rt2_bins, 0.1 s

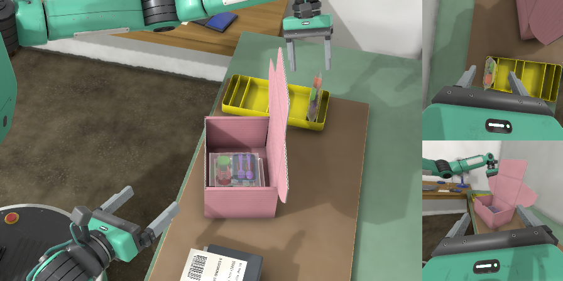R 547 -135 215, 44 90 -7, 86 -39 32, 110. L 816 365 174, 21 -46 -86, -96 8 -28, 76. Base. Camera 765 -696 1022, -12 67 -74, 98 19 1

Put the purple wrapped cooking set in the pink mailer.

0 128 128 128 128 128 128 0 129 128 128 128 128 128 80 128 128 128
